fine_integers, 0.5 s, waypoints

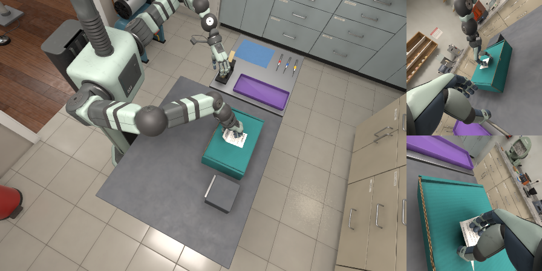R 593 -28 104, -17 -6 -98, 92 36 -18, 41, tips 13 8 104, 18 61 105, 4 62 105, -11 63 102. L 458 207 212, 13 -12 -98, -73 66 -18, 47, tips 13 -10 105, 18 -69 105, 3 -70 105, -11 -70 102. Base. Camera 562 -491 929, -9 44 -89, 95 30 5
59306,-2780,10379,-17090,-25010,2169,4110,1320,785,10360,1801,6130,10521,376,6180,10508,-1071,6256,10221,45783,20650,21201,-12420,27921,-2490,4691,1271,-977,10455,1786,-6905,10516,347,-6952,10544,-1076,-6975,10236,0,0,0

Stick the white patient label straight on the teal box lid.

58667,-3136,10407,-17123,-25080,1860,5609,1283,538,10462,1706,7446,10523,277,7405,10508,-1072,7214,10219,45777,20599,21213,-12532,27918,-2352,4774,1250,-975,10454,1781,-6893,10516,346,-6996,10487,-1073,-6994,10238,-33,-54,-4
